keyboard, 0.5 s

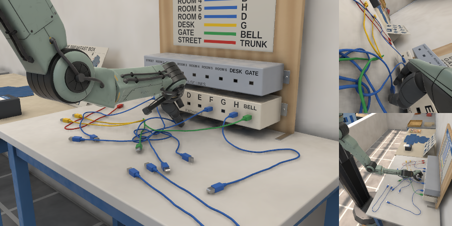R 17 341 1127, 36 84 40, -39 -25 89, 15, tips 19 33 149, 21 80 150, 8 52 90, -13 48 79. Base. Camera 366, 0 27 96, 100 2 0

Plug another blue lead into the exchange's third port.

> x13 thumb -1 8 0 index 0 -7 0
